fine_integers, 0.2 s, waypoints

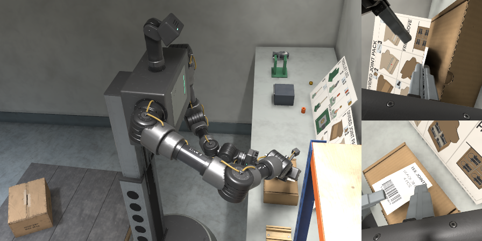R 604 -19 130, 22 60 -77, 94 -35 0, 0. L 523 28 96, 97 -17 -17, -17 -2 -98, 0. Base. Camera 529 -1276 1394, -24 75 -62, 97 24 -7
60414,-1931,12968,-21696,-14980,-7825,0,52274,2842,9558,-12745,14477,-12705,15,0,0,0

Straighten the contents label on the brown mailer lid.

60860,1005,11698,-21703,-14973,-7866,26,52085,2757,8806,-12741,14498,-12693,1,-2,1,0
